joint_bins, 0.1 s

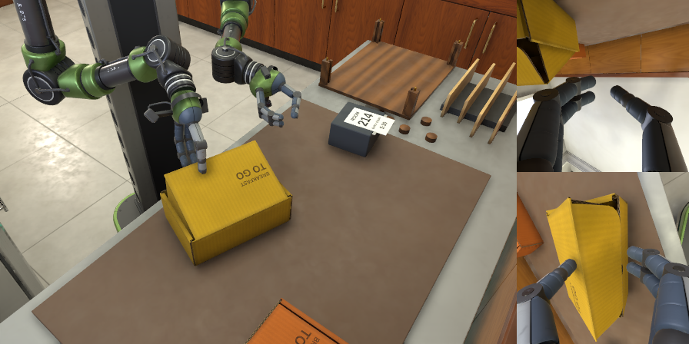R joints -44 -14 128 -50 -67 -138, 441 -56 143, 45 -13 -88, -89 -1 -45, 67, tips 0 -44 145, 12 40 146, -12 39 146. L joints -33 -38 126 -88 -65 -16, 426 186 169, 97 -12 -22, 17 97 18, 19, tips 0 19 145, 12 -18 147, -12 -17 146. Torso joints 614. Base. Camera 1080 -267 733, -63 36 -68, 50 87 0

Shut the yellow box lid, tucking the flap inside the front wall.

126 126 126 119 132 136 122 128 129 128 128 127 128 128 127 128 128 128 128 128 128 128 38 128 128 128 128 128 128 128 128 128 128 128 128 128
